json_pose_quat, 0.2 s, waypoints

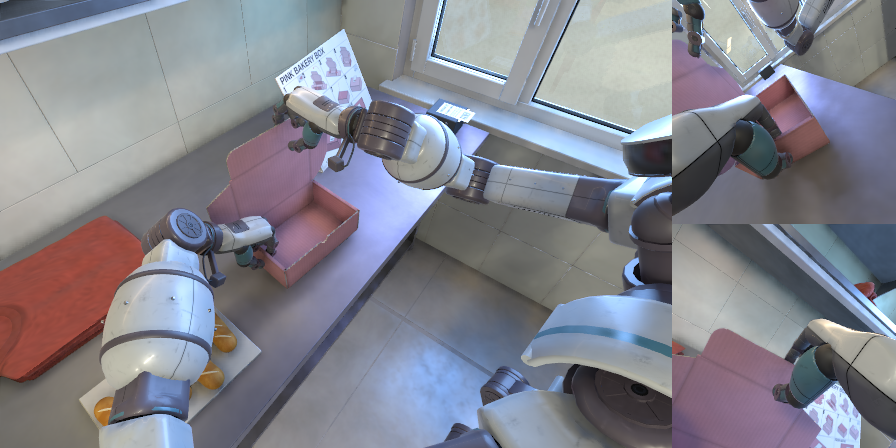R 787 94 283, 62 5 -79, 78 6 62, 16, tips 22 32 153, 23 83 154, 8 54 92. L 714 238 43, 4 -21 -98, -6 98 -21, 0, tips 23 -46 151, 25 -70 154, 9 -57 76. Camera 238 505 738, 47 -49 -73, -69 -72 4
{"right": {"position": [0.787, 0.094, 0.283], "rotation": [0.222, 0.642, 0.693, 0.239], "gripper": 0.016, "thumb": [0.022, 0.032, 0.153], "index": [0.023, 0.083, 0.154], "middle": [0.008, 0.054, 0.092]}, "left": {"position": [0.714, 0.238, 0.043], "rotation": [0.015, -0.033, 0.994, -0.105], "gripper": 0.000, "thumb": [0.023, -0.046, 0.151], "index": [0.025, -0.070, 0.154], "middle": [0.009, -0.057, 0.076]}}

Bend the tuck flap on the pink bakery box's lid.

{"right": {"position": [0.751, 0.091, 0.268], "rotation": [0.264, 0.627, 0.675, 0.285], "gripper": 0.011, "thumb": [0.022, 0.039, 0.151], "index": [0.024, 0.076, 0.153], "middle": [0.008, 0.055, 0.092]}, "left": {"position": [0.715, 0.239, 0.020], "rotation": [0.005, -0.034, 0.994, -0.103], "thumb": [0.023, -0.058, 0.147], "index": [0.027, -0.054, 0.148], "middle": [0.009, -0.055, 0.079]}}
